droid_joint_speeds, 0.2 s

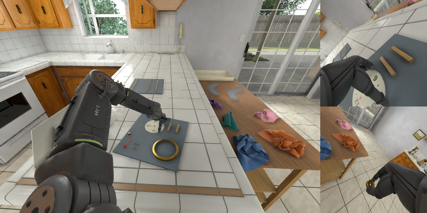R joints 81 19 -80 45 51 -63 51, 742 -202 107, 0 0 -100, 95 -32 0, 8, tips 14 26 104, 12 56 106, 5 38 53, -9 36 47, -18 35 42. L joints -61 119 18 84 61 -25 78, 541 521 26, 0 1 -100, -87 -49 -1, 81, tips 12 12 103, 18 -90 104, 3 -91 105, -10 -91 101, -24 -89 85. Torso joints 797. Base. Head 48 33. Camera 115 67 568, 56 62 -54, 74 -67 0

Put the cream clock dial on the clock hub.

[0.00, 0.00, 0.00, 0.01, 0.00, 0.00, 0.00, 1.00, 0.000, 0.000, 0.000, 0.000, 0.000, 0.000, 0.000, 0.000, 0.000, 0.000, 0.000, 0.000, 0.000, 0.000, 0.000, -0.06, 0.00, 0.03, -0.01, -0.07, 0.01, 0.07, 0.00, 0.000, 0.000, 0.000, 0.000, 0.000, 0.000, 0.000, 0.000, 0.000, 0.000, 0.000, 0.000, 0.000, 0.000, 0.000, 0.000, 0.000, 0.000, 0.00, 0.00, 0.00]
